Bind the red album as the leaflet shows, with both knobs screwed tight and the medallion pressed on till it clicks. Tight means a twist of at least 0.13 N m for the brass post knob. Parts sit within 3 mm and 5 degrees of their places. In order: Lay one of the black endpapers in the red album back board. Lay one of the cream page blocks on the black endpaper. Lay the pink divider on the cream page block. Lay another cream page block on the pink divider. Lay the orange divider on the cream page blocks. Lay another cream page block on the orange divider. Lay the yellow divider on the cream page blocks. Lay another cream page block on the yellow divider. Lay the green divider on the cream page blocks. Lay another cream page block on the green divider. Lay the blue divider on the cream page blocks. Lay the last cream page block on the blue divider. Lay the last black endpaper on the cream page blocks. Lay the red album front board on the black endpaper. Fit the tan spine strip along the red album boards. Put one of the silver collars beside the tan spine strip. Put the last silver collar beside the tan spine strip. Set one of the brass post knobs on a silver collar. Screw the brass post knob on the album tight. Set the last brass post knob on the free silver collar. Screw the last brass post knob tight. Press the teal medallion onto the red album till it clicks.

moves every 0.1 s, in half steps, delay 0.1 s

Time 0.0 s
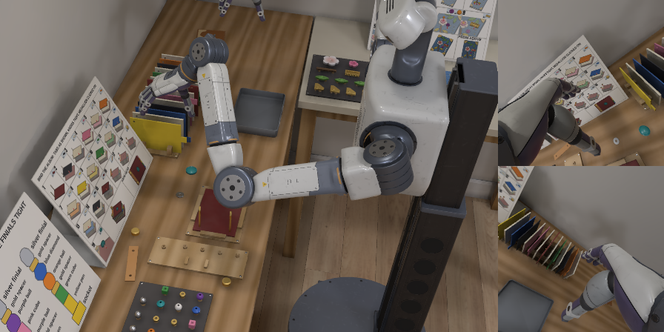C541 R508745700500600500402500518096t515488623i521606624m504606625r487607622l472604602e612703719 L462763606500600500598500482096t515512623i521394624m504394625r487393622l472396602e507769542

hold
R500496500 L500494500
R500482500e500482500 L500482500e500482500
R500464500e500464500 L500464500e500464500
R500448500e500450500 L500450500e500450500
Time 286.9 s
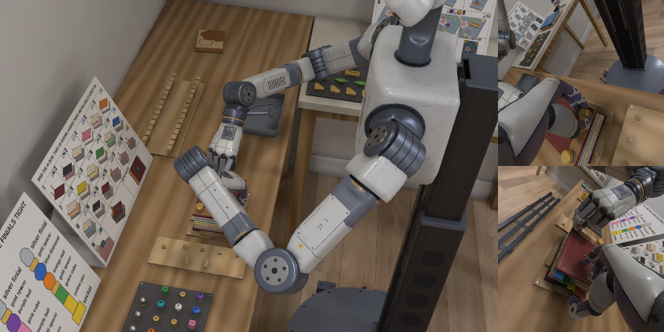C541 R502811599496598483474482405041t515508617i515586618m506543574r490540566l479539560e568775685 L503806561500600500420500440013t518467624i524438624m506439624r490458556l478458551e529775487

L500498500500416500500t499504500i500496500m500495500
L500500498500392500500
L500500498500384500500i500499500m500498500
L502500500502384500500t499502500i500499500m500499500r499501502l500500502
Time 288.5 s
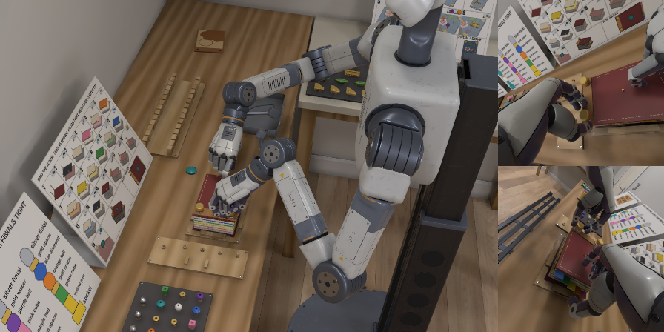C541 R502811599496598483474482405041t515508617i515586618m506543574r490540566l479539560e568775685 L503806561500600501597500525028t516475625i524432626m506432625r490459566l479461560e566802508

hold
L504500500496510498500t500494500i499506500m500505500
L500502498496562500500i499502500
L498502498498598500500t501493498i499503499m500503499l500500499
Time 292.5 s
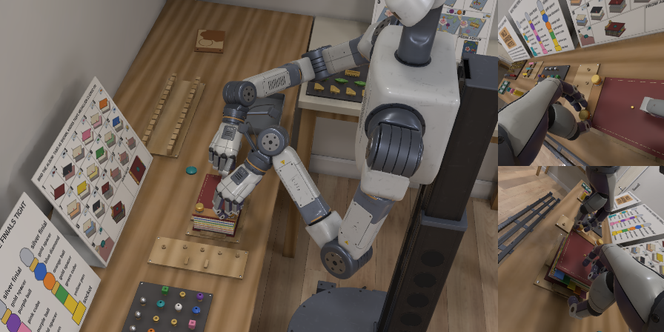C541 R502811599495598483474482405041t515508617i515586618m506543574r490540566l479539560e568775685 L503806561500600500583500555022t515472624i524435625m507435625r491460566l479461560e573804526

L498500498500608498500t500496499i500501500m499500500r500500499
L502500500500612500500t501488497i499503499m500503498r500500498l500500499e488486377
L502498502502582500500t500495500i500502500m500501500r499500500l500501500
L502498500502540500500t500494499i500503499m500504499r499500500
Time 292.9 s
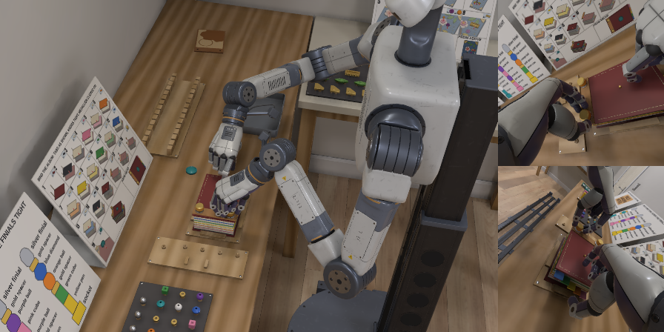C541 R502811599495598483474482405041t515508617i515586618m506543574r490540566l479539560e568775685 L503806561500600499600500498018t516471624i524438625m506438625r491460566l479461559e573803508

Lt500487496i499507498m500507497r500500498l500500498
Lt500478491i498510496m499511495r500500497l501500497
Lr500500497l501499497
L498498500500518500500t500478492i498510497m499511496r500500497l501499497
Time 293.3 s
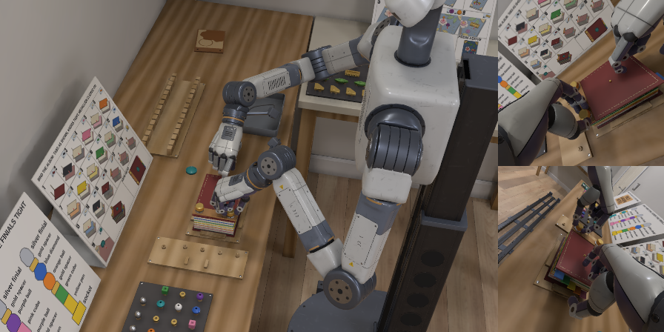C541 R502811599496598483474482405041t515508617i515586618m506543574r490540566l479539560e568775685 L504806561500600500598500481013t517468624i523440625m506440624r490460564l479461558e572802502

L498498500500558500500r500500497
L498498500500594500500i499510497l500500498
L498498500500612500500t499478492r500499497l500500498
L498498500502614500500
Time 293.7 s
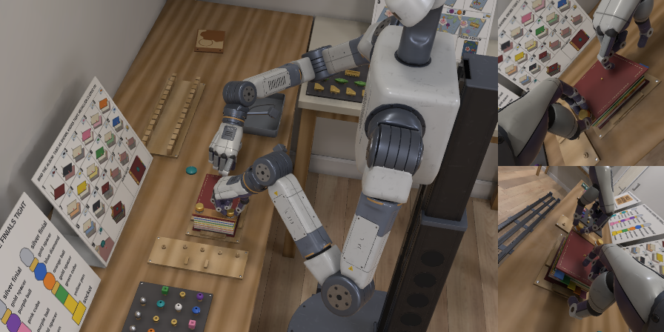C541 R502811599495598483474482405041t515508617i515586618m506543574r490540566l479539560e568775685 L504806561500600499587500450012t518468624i523441625m505441625r490460560l479460555e568798492

L498498500502616500500t498479493m500509496r500499497l500499498
L498500500502616498500e425448459
L498500500502618498500t497481493i498508497m501508496r500499498l500499498
L498500500502618498500l500499499
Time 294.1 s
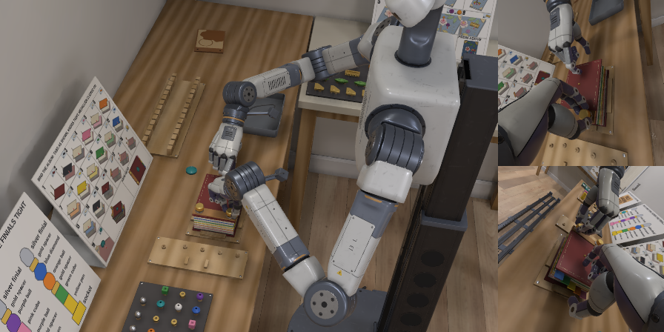C541 R502811599495598483474482405041t515508617i515586618m506543574r490540566l479539560e568775685 L504806561499600499528499404012t518468624i524441625m505441625r490459557l478459552e555788478

L498498500500616500500t496482494r500499499l500499499e415470531
L498498500500616500500r499499499
L498498502500618498500t496482493m499509496e411464551
L498498502500600498500t498489497i499505499m499506498r500499500e417448535
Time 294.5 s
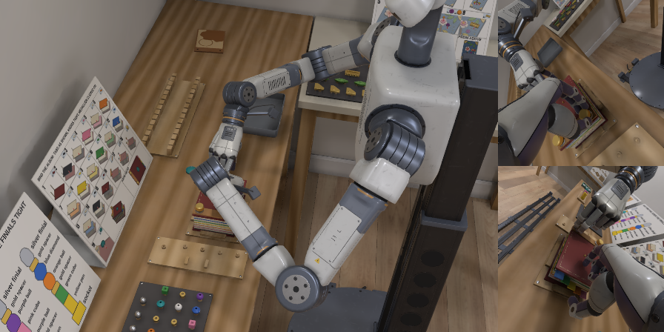C541 R502811599495598483474483405041t515508617i515586618m506543574r490540566l479539560e568775685 L504806561499600500453499412013t518468624i523440625m507440625r490458556l478458551e539781483

L498498500500558498500t500498500i500501500m500501500r501500500
L498498500500504500500t500502500i500499500m501498500
L500500500500446500500t499504500i500497500m501496500r500501500
L500500500500406500500t498506499i500495499m500493499r500501502l500501501
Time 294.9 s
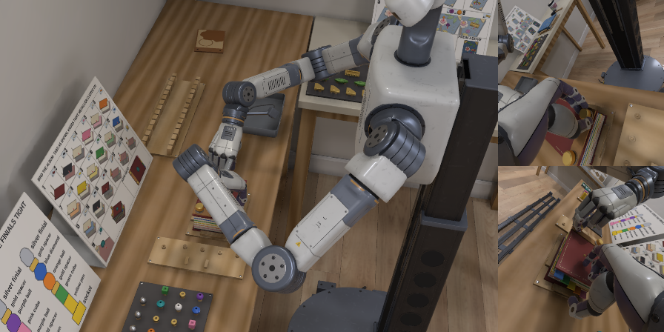C541 R502811599496598483474482405041t515508617i515586618m506543574r490540566l479539560e568775685 L503806561500600500421500439016t519469624i524438626m506439626r491458556l478458551e529775487

L502500498500388500500t497506500i500494500m500493500l501502503
L502500498500384500500t498503500i500496500r500501506l501502506
L502500500502384500500m500498500l500500504
L500500502502384500500t499499500l500501503
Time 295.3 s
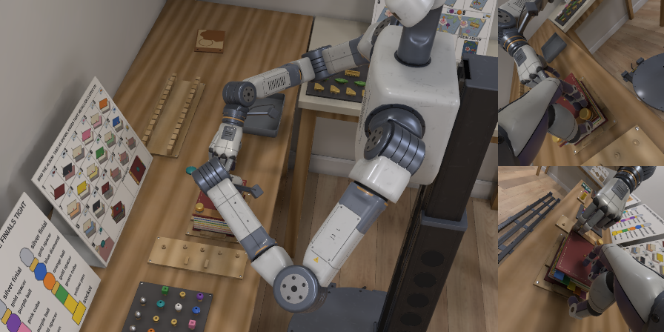C541 R502811599496598483474482405041t515508617i515586618m506543574r490540566l479539560e568775685 L503806561500600499478499403028t516476624i524432625m507432625r491459559l479460554e541778476

L500502502502384500500r499500502l500500502e571536494
L502500502500386502500r499500502
L502500502500384502500l500500502
L500500502500382502500r500500502e555572583
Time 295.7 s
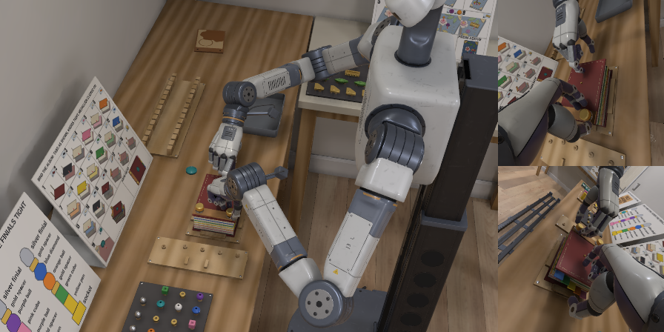C541 R502811599496598483474482405041t515508617i515586618m506543574r490540566l479539560e568775685 L503806561500600500551500414028t516475624i523432625m507431625r490459563l478460557e554784473

L500500500500384500500r500500502
L502500500498384500500l501500501
L500500500498384500500
L502502502498386500500
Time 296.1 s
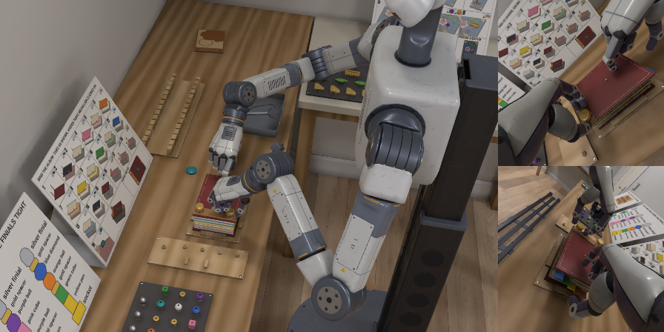C541 R502811599495598483474482405041t515508617i515586618m506543574r490540566l479539560e568775685 L503806561500600501597500476028t516475624i523432625m507431625r490459565l478461559e564797491

L502500502498396500500
L502500504498406500500e541522656
L502500502496434498500e551514635
L506502503496466498500
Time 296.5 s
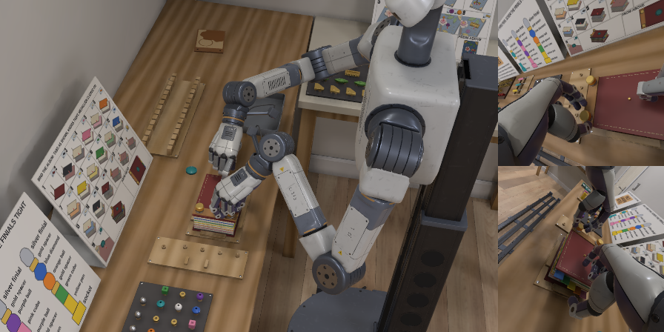C541 R502811599496598483474483405041t515508617i515586618m506543574r490540566l479539560e568775685 L503806561499600501590501544028t515475624i523432625m507431625r490459566l479461559e568803517

hold
Lt500499500i500502500m500502500
Lt500496500i500504500m500504500
Li500504500
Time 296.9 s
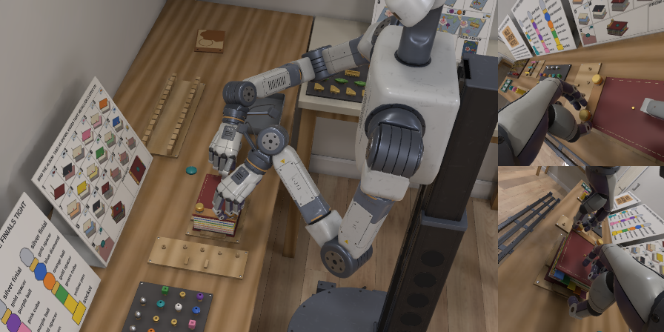C541 R502811599495598483474482405041t515508617i515586618m506543574r490540566l479539560e568775685 L503806561500600500582500557028t515475624i523432625m507432625r490459566l479461559e573804527

Lt499497500i500505500m500504500
Lt499500500i500505500m500504500
Lt500502500i500505500m500504500
Li500505500m500504500
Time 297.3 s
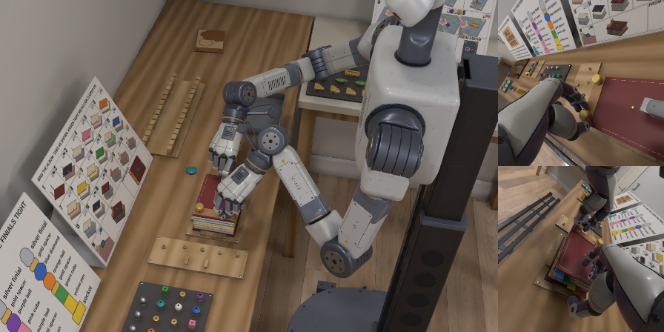C541 R502811599495598483474482405041t515508617i515586618m506543574r490540566l479539560e568775685 L503806561500600499582501557019t515472624i523438625m507437625r490459566l479461559e573804527

Li500501500m500504500
Lm500504500
L502500502500512500500t500497500i500503499m500501500
L502500500500530500500t501488498i499507498m499504498r500500498l500500499
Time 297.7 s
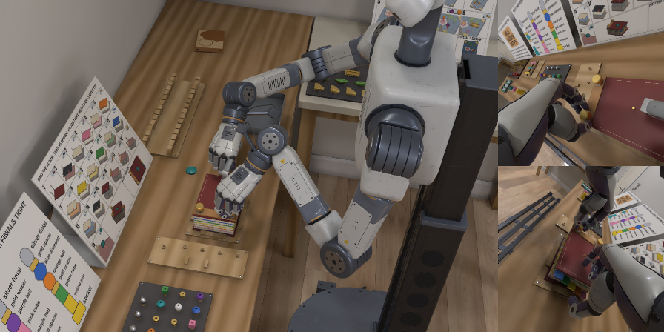C541 R502811599496598483474482405041t515508617i515586618m506543574r490540566l479539560e568775685 L503806561500600499582501557018t515473624i524440626m507440626r490459566l479461559e573804527

L502500500500544498500t502480494i498511496m499508495r500500497l500500497
L500500500500548500500t501485495i498509497m499507496
L500500500502548500500t500484495i498511496m500508496r500500497l501500497
L500498500502548500500t499485496i498511497m500507498r500500497l501499498
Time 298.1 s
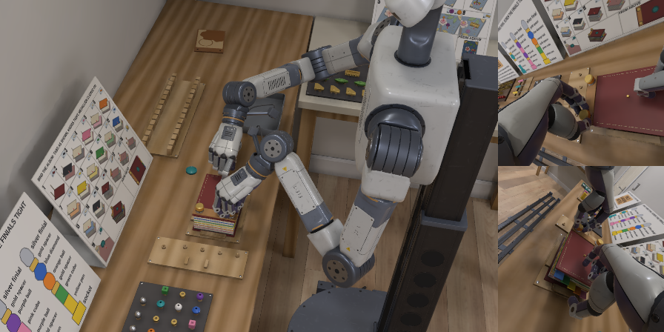C541 R502811599496598483474482405041t515508617i515586618m506543574r490540566l479539560e568775685 L503806561500600499595500532013t517469624i524442625m506442624r490459563l479460557e573804520

L500498500500546500500l501499498e491494443
L500498500500546500500t498483494i498511496m500507497r500500497l500500498e482488434
L500500500500548500500t498481493i498512495m500508496l500500498
L500498500502548500500t498478492i498513495m500509496r500499497l500500498
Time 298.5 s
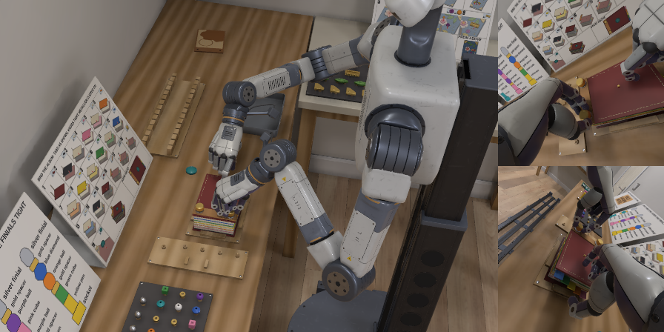C541 R502811599495598483474482405041t515508617i515586618m506543574r490540566l479539560e568775685 L503806561500600499600500500012t517470624i524442626m506442625r490459560l479460554e572803509

L502498500502534500500l500499498
L502498500500518500500r500499498l500499498
Lr500499498
hold
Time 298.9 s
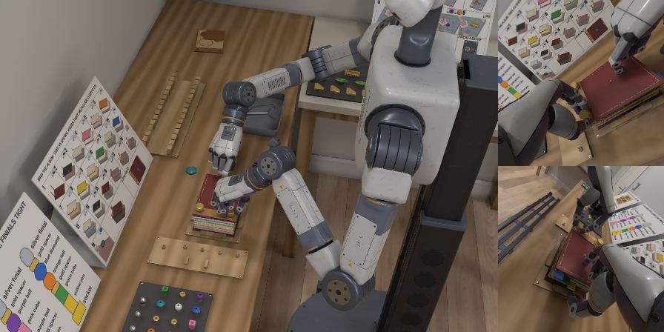C541 R502811599496598483474482405041t515508617i515586618m506543574r490540566l479539560e568775685 L503806561500600500598500481012t517469624i525443625m506442625r490459557l478459552e571801500

hold
hold
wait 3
L502500498500544500500t499485495i498508497m500506497r500499500
L502500500500586500500t500497499i499502499m500501499r500499500
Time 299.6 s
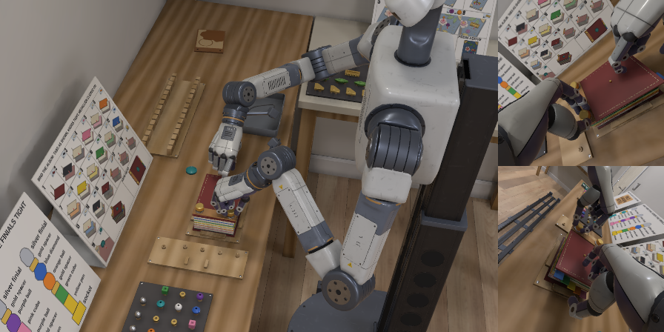C541 R502811599496598483474482405041t515508617i515586618m506543574r490540566l479539560e568775685 L503806561500600500598500481012t516469624i525443625m506442625r490458556l478459551e571801500

L502500498500614498500t500499500i500501500m500501500r500501500
L500500498500616498500t500499500i500501500m500501500r500501500
L500500498502618498500t498498500i499502499m500499500r500502509l501502508
L502500500502618498500t498492499i497506498m500501500e426444450
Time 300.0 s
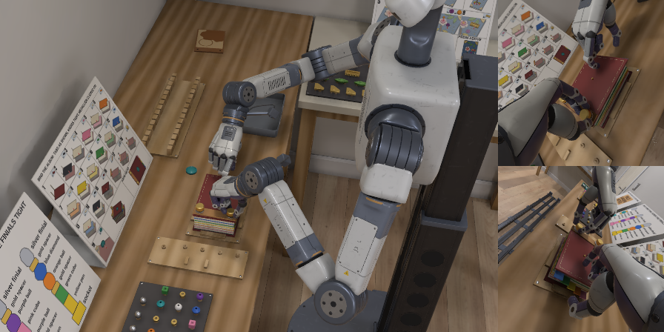C541 R502811599495598483474482405041t515508617i515586618m506543574r490540566l479539560e568775685 L503806561500600499567499426015t517471624i526440626m506442625r490458556l478459551e562793483

L502500500502616498500t499487497i497509497m500504498r500500504l500501504
L500498498502618498500t500486496i498510497m500506498r500500497l500500498
L500498498502618498500t500489497i499508498m500505498r500500497e417468529
L500498500500616498500t499492498m500503499r500500497l501499498
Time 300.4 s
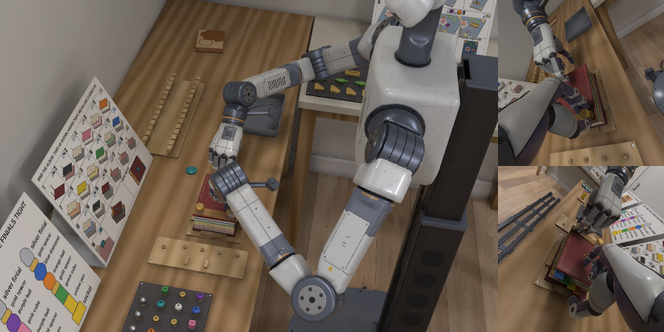C541 R502811599495598483474482405041t515508617i515586618m506543574r490540566l479539560e568775685 L503806561500600499495499400013t517469624i524440626m506441625r490459562l479461557e547783477

L502498500500618500500t498494498i498507497r500500497l501499498
L502498500500610500500t498496499i499505498m500502499r500500498e418460547
L500498498500570500500t499498500i500501500m500501500r500500501l500501500
L498498498500520500500t500500499i500498501m500498500l500501501
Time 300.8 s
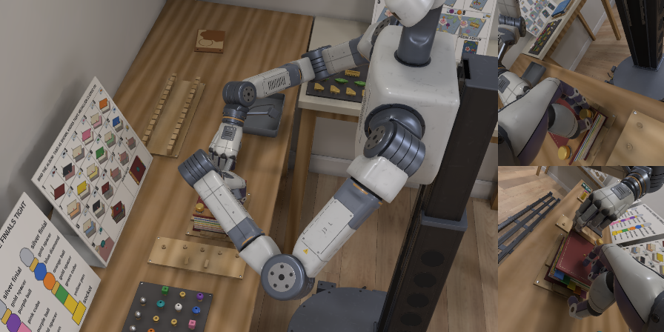C541 R502811599496598483474482405041t515508617i515586618m506543574r490540566l479539560e568775685 L504806561500600500427500432013t518469624i524440626m506442625r491460559l479460554e532777486

L500500498500458500500t500502500i500497500m500496500
L502500496500414500500t500505500i500496500m500494500l500500501
L502500496500390500500t498508500i500491499m500490500r500500502l500500502
L500500500500384500500t498504500i499493499r500501503
